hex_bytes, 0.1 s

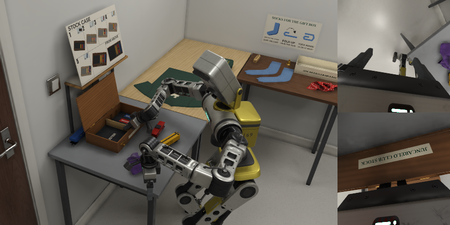R -170 1157 1599, -65 70 29, -41 0 -91, 14. L -25 1038 1028, 0 100 0, -15 0 99, 110. Base. Camera 1199, 3 55 84, 100 -6 0

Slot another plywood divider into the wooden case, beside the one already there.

7C08007C1800800800DEF800800800800800800000800800800
